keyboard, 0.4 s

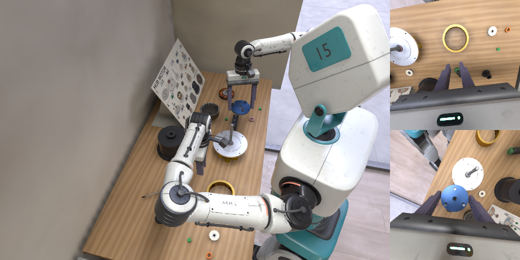R 172 855 882, 1 98 -20, -100 0 -7, 88. L -8 891 584, 0 100 0, -25 0 -97, 28. Base. Camera 1052, -3 75 66, 100 4 0

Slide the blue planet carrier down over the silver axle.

R> a33 r20 s76 q3 x10
